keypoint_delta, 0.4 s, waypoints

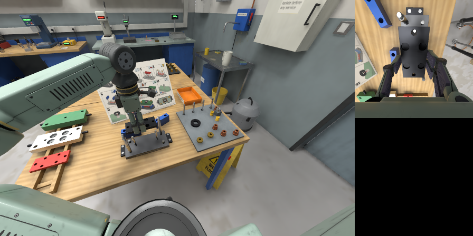R -157 342 339, 0 100 0, 34 0 -94, 58. Base. Camera 493, 0 68 74, 100 0 0

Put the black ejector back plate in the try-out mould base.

R502539499504500491498500509
